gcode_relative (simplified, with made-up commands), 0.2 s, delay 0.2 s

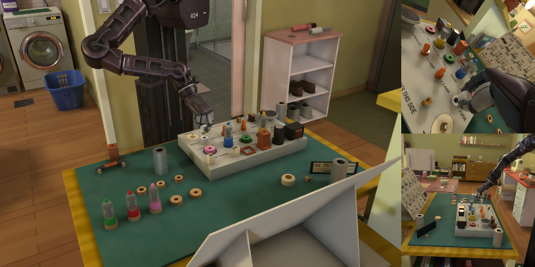R 350 -263 109, 1 0 -100, 100 -5 1, 17, tips 13 23 105, 20 52 106, 5 52 105, -9 36 49, -18 35 44. Base. Camera 999 -1020 640, -58 66 -49, 76 64 -4

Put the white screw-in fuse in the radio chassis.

G91 G1 X0.1 Y0.3 Z-6.3 A0.0 B0.0 C0.0 S1.8
M100 (thumb) 0.7 2.5 -1.0
